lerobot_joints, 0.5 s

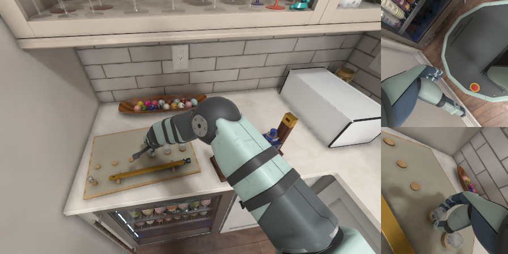R joints 113 -14 24 74 17 -1 -4, 611 24 964, 0 1 -100, 97 25 0, 29, tips 13 18 105, 20 60 105, 6 60 106, -8 34 56. L joints 16 -2 -2 34 1 18 3, 27 189 480, -61 0 -79, -79 0 61, 81, tips 13 10 103, 18 -89 104, 3 -89 105, -11 -90 102. Torso joints 827. Base. Head -15 45. Camera 132 -20 1563, 68 -19 -71, -26 -96 0
{"right_j1.pos": 112.9, "right_j2.pos": -14.2, "right_j3.pos": 23.9, "right_j4.pos": 73.7, "right_j5.pos": 17.5, "right_j6.pos": -0.7, "right_j7.pos": -4.0, "right_grip.pos": 36, "right_thumb_x.pos": 12.7, "right_thumb_y.pos": 17.8, "right_thumb_z.pos": 104.6, "right_index_x.pos": 19.7, "right_index_y.pos": 59.9, "right_index_z.pos": 105.5, "right_middle_x.pos": 5.6, "right_middle_y.pos": 59.6, "right_middle_z.pos": 105.6, "right_ring_x.pos": -8.5, "right_ring_y.pos": 34.1, "right_ring_z.pos": 55.8, "left_j1.pos": 15.6, "left_j2.pos": -1.9, "left_j3.pos": -1.6, "left_j4.pos": 34.3, "left_j5.pos": 1.5, "left_j6.pos": 18.3, "left_j7.pos": 2.6, "left_grip.pos": 100, "left_thumb_x.pos": 12.6, "left_thumb_y.pos": 10.3, "left_thumb_z.pos": 103.3, "left_index_x.pos": 17.7, "left_index_y.pos": -89.0, "left_index_z.pos": 104.3, "left_middle_x.pos": 3.4, "left_middle_y.pos": -89.5, "left_middle_z.pos": 105.3, "left_ring_x.pos": -10.5, "left_ring_y.pos": -90.1, "left_ring_z.pos": 102.1, "t1.pos": 826.9, "forward.pos": 0.0, "left.pos": 0.0, "turn_left.pos": 0.0, "pan.pos": -15.3, "tilt.pos": 45.0}

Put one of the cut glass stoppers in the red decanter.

{"right_j1.pos": 113.0, "right_j2.pos": -14.2, "right_j3.pos": 23.9, "right_j4.pos": 73.7, "right_j5.pos": 17.5, "right_j6.pos": -0.7, "right_j7.pos": -4.0, "right_grip.pos": 11, "right_thumb_x.pos": 13.7, "right_thumb_y.pos": 28.6, "right_thumb_z.pos": 102.9, "right_index_x.pos": 18.9, "right_index_y.pos": 52.6, "right_index_z.pos": 104.9, "right_middle_x.pos": 4.6, "right_middle_y.pos": 52.1, "right_middle_z.pos": 104.2, "right_ring_x.pos": -8.5, "right_ring_y.pos": 34.1, "right_ring_z.pos": 53.8, "left_j1.pos": 15.6, "left_j2.pos": -1.9, "left_j3.pos": -1.6, "left_j4.pos": 34.3, "left_j5.pos": 1.5, "left_j6.pos": 18.4, "left_j7.pos": 2.6, "left_grip.pos": 100, "left_thumb_x.pos": 12.6, "left_thumb_y.pos": 10.3, "left_thumb_z.pos": 103.3, "left_index_x.pos": 17.7, "left_index_y.pos": -89.0, "left_index_z.pos": 104.3, "left_middle_x.pos": 3.4, "left_middle_y.pos": -89.5, "left_middle_z.pos": 105.3, "left_ring_x.pos": -10.6, "left_ring_y.pos": -90.1, "left_ring_z.pos": 102.1, "t1.pos": 826.9, "forward.pos": 0.0, "left.pos": 0.0, "turn_left.pos": 0.0, "pan.pos": -15.3, "tilt.pos": 45.0}
